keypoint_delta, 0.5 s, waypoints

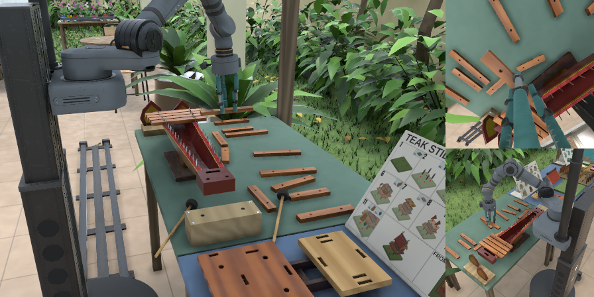R 18 434 1473, 6 100 2, 29 0 -96, 41. Base. Camera 614, 0 38 93, 100 0 0

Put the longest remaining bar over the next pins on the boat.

R359494482501500487496499509 B500500500
